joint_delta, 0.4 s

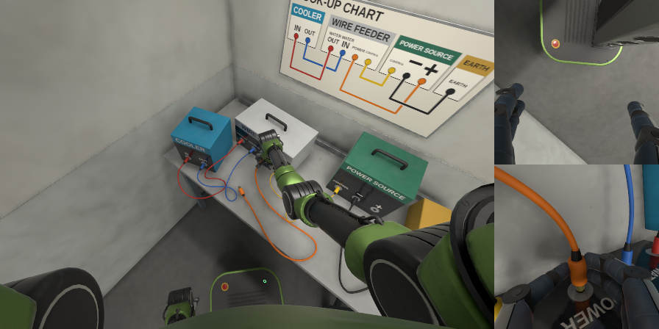R joints -6 32 46 -11 -88 -29, 673 -158 924, 40 20 -90, 70 57 43, 15, tips 0 -15 144, 12 17 146, -12 18 146. L joints 8 -36 80 -6 -85 -6, 31 224 746, -2 0 -100, -100 0 2, 126, tips 0 75 145, 12 -74 147, -12 -74 147. Torso joints 823. Base. Head -7 57. Camera 102 -8 1815, 53 -6 -84, -12 -99 0

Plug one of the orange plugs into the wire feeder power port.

R510519468499514494485t500527486i500475488m500474488 L494501500504499505500 B500500500
